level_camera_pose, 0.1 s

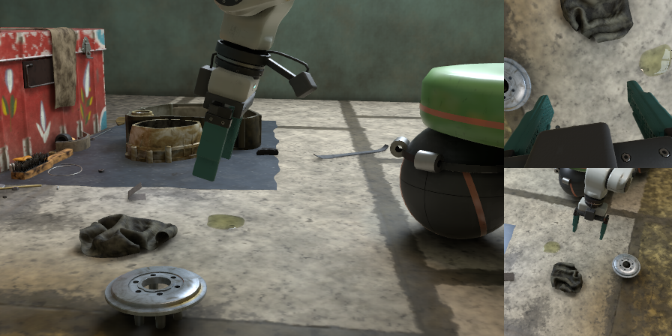R -48 181 758, -26 96 8, 16 -4 99, 94. Camera 326, 0 25 97, 100 -1 0
R488545440474596508516496599094

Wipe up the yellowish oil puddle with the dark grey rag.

R479547440471595512530497595094
